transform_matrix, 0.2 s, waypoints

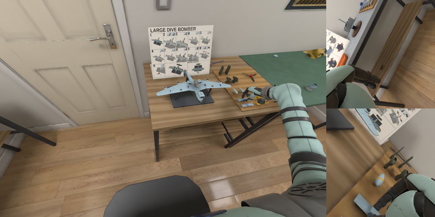R 501 -583 847, 11 0 -99, 99 0 11, 2, tips 13 28 105, 13 49 106, 5 36 62. L 147 555 903, -21 -1 -98, -15 -99 4, 81, tips 13 10 103, 18 -89 104, 3 -90 105. Base. Camera 147 -15 1338, 59 -13 -80, -18 -98 3
right matrix: -0.003 0.994 0.111 0.501 1.000 0.003 -0.004 -0.583 -0.004 0.111 -0.994 0.847; gripper: 0.002; thumb: 0.013 0.028 0.105; index: 0.013 0.049 0.106; middle: 0.005 0.036 0.062
left matrix: 0.966 -0.149 -0.214 0.147 -0.155 -0.988 -0.012 0.555 -0.209 0.044 -0.977 0.903; gripper: 0.081; thumb: 0.013 0.010 0.103; index: 0.018 -0.089 0.104; middle: 0.003 -0.090 0.105
base: 0.000 0.000 0.000

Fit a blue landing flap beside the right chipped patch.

right matrix: -0.003 0.994 0.111 0.502 1.000 0.003 -0.004 -0.583 -0.004 0.111 -0.994 0.847; gripper: 0.001; thumb: 0.013 0.027 0.105; index: 0.014 0.043 0.106
left matrix: 0.966 -0.149 -0.213 0.147 -0.155 -0.988 -0.013 0.555 -0.209 0.046 -0.977 0.903
